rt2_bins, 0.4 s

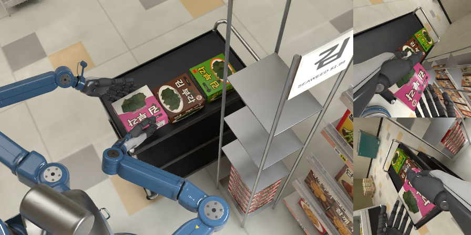R 461 422 1145, 25 96 -9, 66 -24 -71, 42, tips 84 134 119, 45 180 158, 8 215 148, -32 204 141, -68 168 125. L 463 496 1134, 32 -90 -30, -65 -44 62, 62, tips 98 -125 123, 48 -200 141, 8 -215 148, -32 -203 142, -69 -169 124. Camera 308 -475 2728, 18 43 -88, 87 -49 -6

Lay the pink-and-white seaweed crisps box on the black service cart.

0 128 154 73 128 128 128 178 128 128 128 128 128 128 128 128 128 128 128 128 128 128 128 128 153 72 128 128 128 168 128 128 128 128 128 128 128 128 128 128 128 128 128 128 128
